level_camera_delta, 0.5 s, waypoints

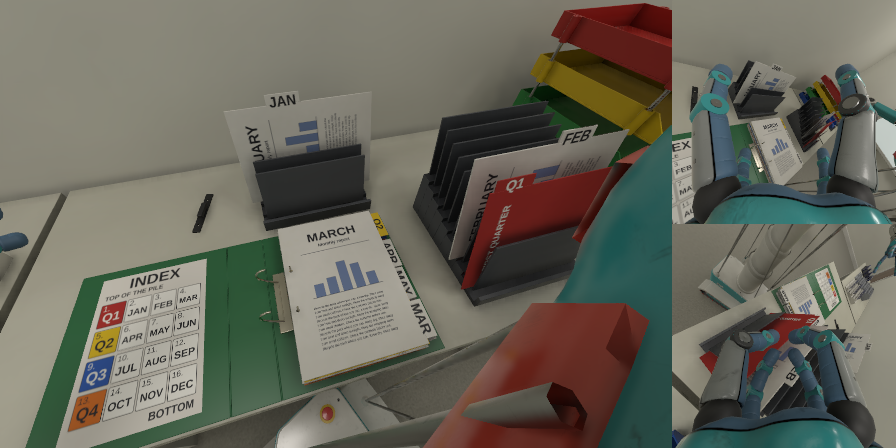R 457 162 289, -68 62 -40, -57 -9 82, 19, tips 0 -16 123, 16 0 123, 0 16 123, -17 0 123. L -310 138 154, 52 18 84, 9 -98 16, 126, tips 0 73 123, 73 0 123, 0 -73 123, -73 0 123. Base. Head -40 52. Camera 1213, 0 79 62, 100 0 0

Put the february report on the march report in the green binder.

R540510590528477479499t500500500i500500500m500500500r500500500 L500500500499500501500 B500500500
